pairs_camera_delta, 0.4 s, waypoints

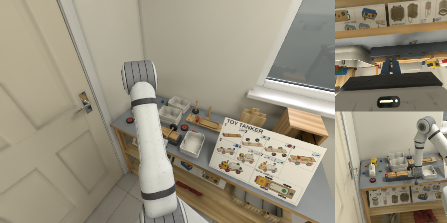R -18 176 912, 36 11 93, -88 -30 37, 7. Base. Head -51 39. Camera 1534, 0 -78 -63

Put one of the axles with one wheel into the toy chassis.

position x=+0 y=+3 z=+3 rotation rx=+0.5 ry=+0.4 rz=+0.3 grip=-7 | base forward=+0 left=+0 turn_left=+0.0
